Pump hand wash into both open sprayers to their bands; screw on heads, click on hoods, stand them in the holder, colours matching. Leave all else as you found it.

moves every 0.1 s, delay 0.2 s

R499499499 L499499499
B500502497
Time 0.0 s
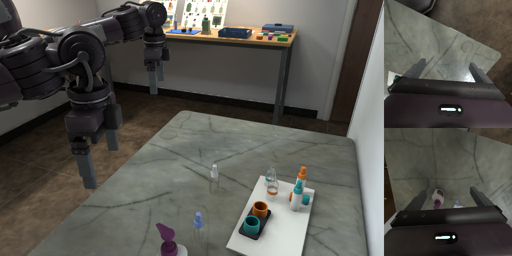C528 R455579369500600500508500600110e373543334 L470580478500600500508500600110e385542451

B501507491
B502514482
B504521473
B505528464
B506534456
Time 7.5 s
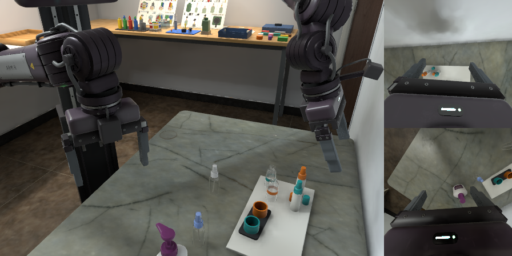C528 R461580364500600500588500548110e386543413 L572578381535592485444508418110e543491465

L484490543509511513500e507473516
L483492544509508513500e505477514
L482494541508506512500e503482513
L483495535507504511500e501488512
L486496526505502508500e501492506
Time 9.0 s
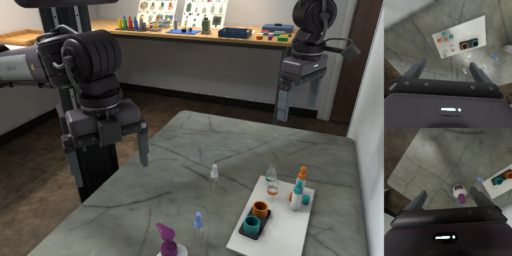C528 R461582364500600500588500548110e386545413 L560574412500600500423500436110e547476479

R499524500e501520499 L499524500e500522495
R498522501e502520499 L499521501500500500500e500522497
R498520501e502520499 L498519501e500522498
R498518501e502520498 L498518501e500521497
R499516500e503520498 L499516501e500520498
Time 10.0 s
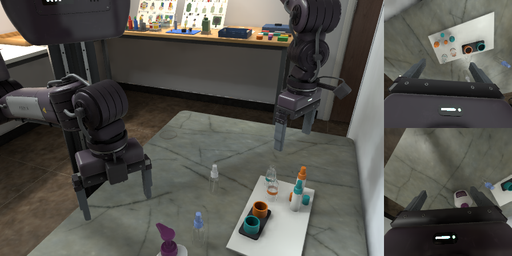C528 R461600364500600500588500548110e386563413 L560592412500600500423500436110e547494479

hold
L497503502500500500460
L496509505500501500460
L495517510500502500460
L493524514500502500500
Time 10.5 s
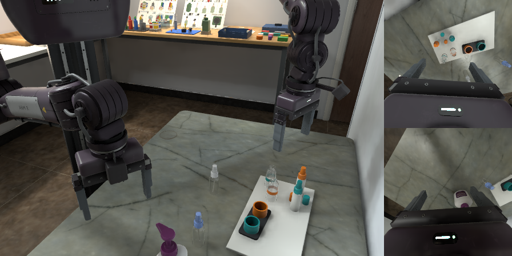C528 R461600364500600500588500548110e386563413 L559594413500600500423500436110e547495479

L491531517500503500500
L490535518500504500460
L491532517499503500460
L493527515499502500500
L494519511500502500500
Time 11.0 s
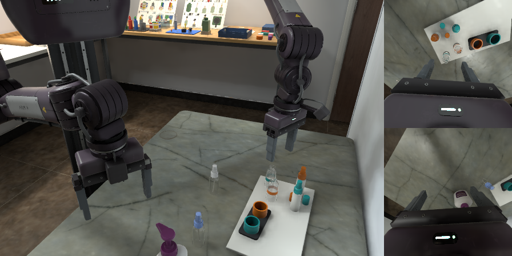C528 R461600364500600500588500548110e386563413 L555611421499600500420500441054e546500482

L495511506
L497504502
hold
hold
hold
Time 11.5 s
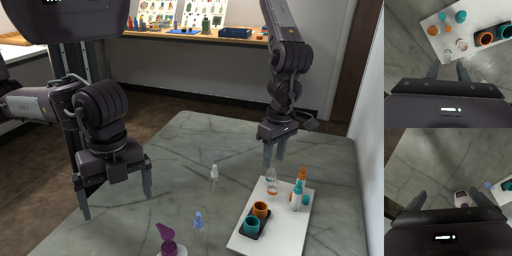C528 R461600364500600500588500548110e386563413 L554617424499600500419500442043e546501482

hold
L500505501499501499500
L500512501
L499519501
L499523500
L499520500
L498514500
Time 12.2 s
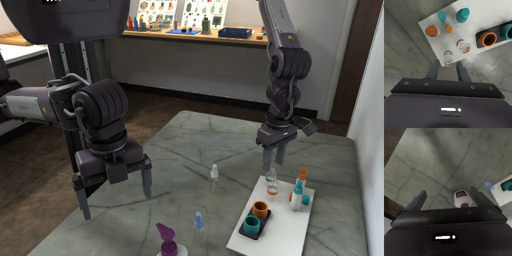C528 R461600364500600500588500548110e386563413 L554624424500600500418500443043e546505479

L498507501
hold
hold
L499499500500500499477
L499499500
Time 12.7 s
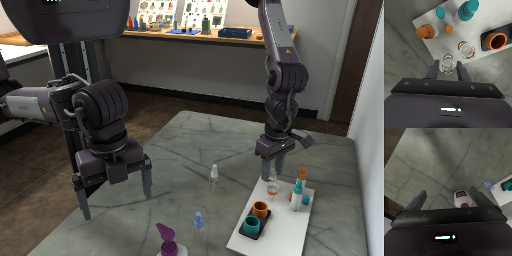C528 R461600364500600500588500548110e386563413 L554630424500600500418500443043e545507477

L499499500500500500500
hold
hold
hold
hold
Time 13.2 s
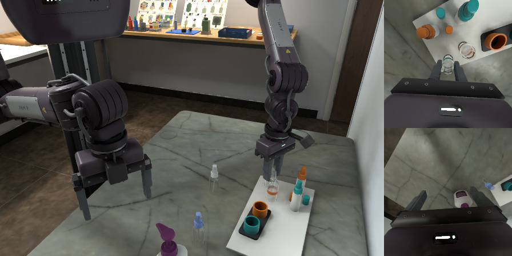C528 R461600364500600500588500548110e386563413 L554630424500600500418500443028e545507477

hold
R504497495496493498460 L498492501
R510495489491484497460 L496487500
R517493483485474495460 L485487494500501500500e501495497
R523491479481467493460 L471490487e501496489
R525488480479464494460 L460493481500502500500e500501484
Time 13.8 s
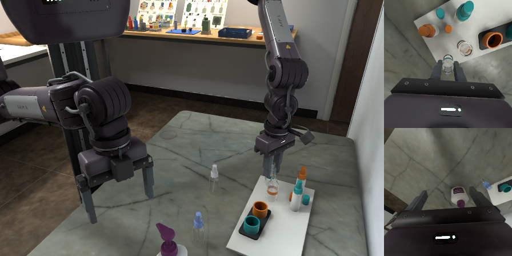C528 R466598360505599488574504567091e385563410 L551626423500600499418500443028e546505478

R525487482478462495471 L455497479e498507481
R526486486477462496500 L453498479500502500500
R526485490477463498500 L452498479500502500500
R525485495476463500500 L452498478500502500500
R523486498475464500500 L452499479500502500500
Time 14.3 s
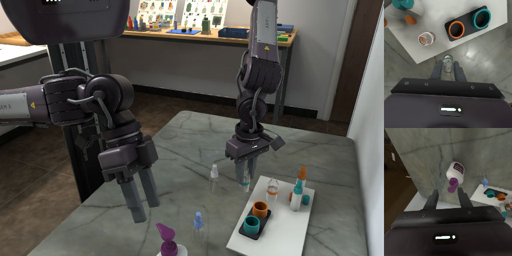C528 R481591351532586461516536592048e377560394 L528624412500600499416500446028e545508468

R521487502475464501500 L452499479500502500500
R519488505474464502500 L453499479500502500500
R517489509473465502500 L459502482500502500500
R514490510474467502500e495471471 L467507486500502500500
R511492510479474502500e498480482 L481513492
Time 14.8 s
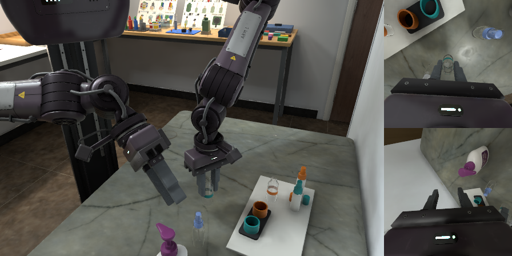C528 R492586352557568454464571561048e371547374 L505624401500600500414500449028e540513455

R507495508486482502500e501486489 L493516498
R504497505493491501500 L499514501
L500509501
hold
hold
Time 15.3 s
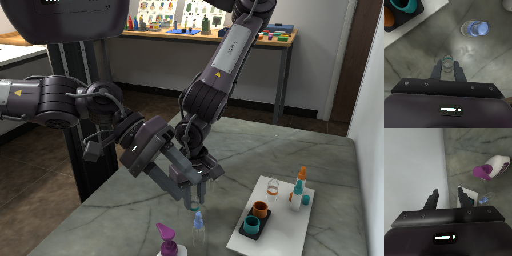C528 R496583355570558459446581522048e369536364 L498632398500600500413500450028e535519447

hold
hold
L500500500
R498499501 L500501500
hold
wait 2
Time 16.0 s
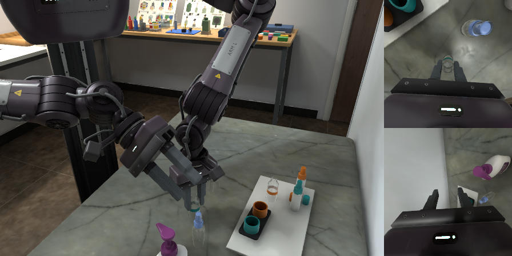C528 R496583356570558459446581523048e369536364 L498632398500600500413500450028e534520447

L500501500500500500512
hold
R499499501
hold
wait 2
R499499502499499500500 L499498501
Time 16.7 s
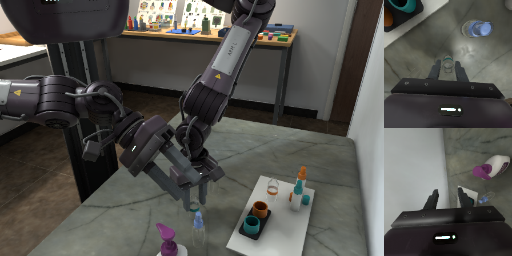C528 R496583355570558459446581523048e369536364 L498632398500600500413500450040e534520447

R500498506493493500500 L499493501
R502497510487486501500 L500486501
R503497516479478501500 L500477501
R502498522473470502500 L502471501500499500503e508484502
R499499526469468501500 L513476504500493500500
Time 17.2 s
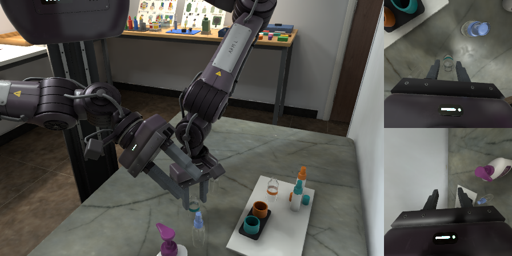C528 R497582358576553462443582503048e368532361 L498628398500600500413500450040e536517448

R496500527468468500500 L525486507500487499500
R492501530468468499500 L534493509500484500500
R488502531468468498500 L538496510500482500500
R482504532468469496500 L539497511500481500500
R477505533468469494500 L539498511500482500500
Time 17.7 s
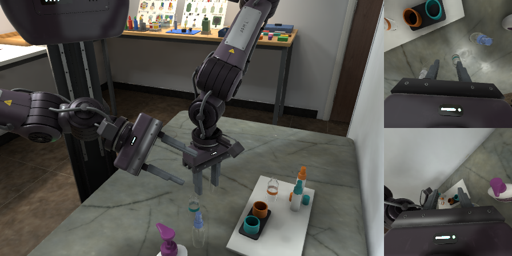C528 R495582373592538487465560428048e366524356 L511619401500600500425500434043e542511458

R472506532468470492500e495487495 L539498510500482500500
R470509531471472490500e493493498 L538497510500481500500
R477520524479479492500e495507504 L539497510500481500500
R489532516487487495500 L538498510500482500500
R501541510494494498500 L537498510500482499500
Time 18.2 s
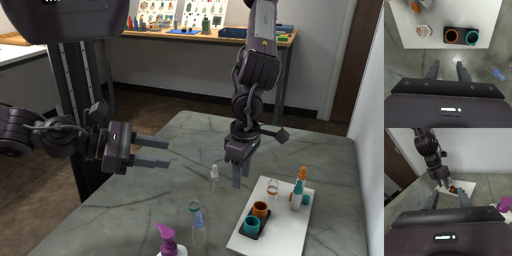C528 R482587390594527521519509402048e362521355 L533618406500600500453500411043e545508469

R507547505 L535498509500483499500
R509549504 L526498507500488500500
R509549504 L515498505500493500500
R509546503 L505498502
R507542502 L500499501500499499500
